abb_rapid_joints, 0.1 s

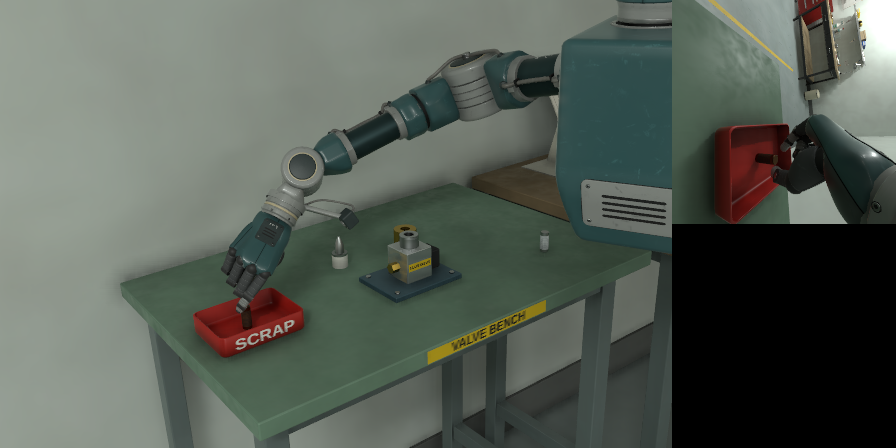R joints 78 26 -102 75 117 -34 -92, 616 49 58, 46 16 -87, -36 93 -2, 15, tips 15 26 124, 15 68 125, 6 43 73, -10 41 62, -21 40 58. Torso joints 767. Base. Camera -107 854 604, 52 -77 -37, -84 -54 -6
MoveAbsJ [77.7,25.8,-101.6,74.6,117.1,-34.0,-92.1], vmax, fine, tool0;
g_MoveTo 14.9;
Set_thumb [15.0,25.7,124.1];
Set_index [15.0,68.2,124.9];
Set_middle [6.2,43.1,72.6];
Set_ring [-10.1,40.6,62.0];
Set_little [-21.3,39.5,58.0];
Set_torso [767.0];
Set_base [0.0,0.0,0.0];

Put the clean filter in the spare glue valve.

MoveAbsJ [82.9,31.4,-104.9,83.4,116.0,-32.0,-85.1], vmax, fine, tool0;
g_MoveTo 16.3;
Set_thumb [15.1,25.3,124.1];
Set_index [15.0,69.6,124.9];
Set_middle [6.2,43.4,73.0];
Set_ring [-10.1,40.6,64.0];
Set_little [-21.4,39.2,59.7];
Set_torso [767.9];
Set_base [0.0,-0.1,0.0];
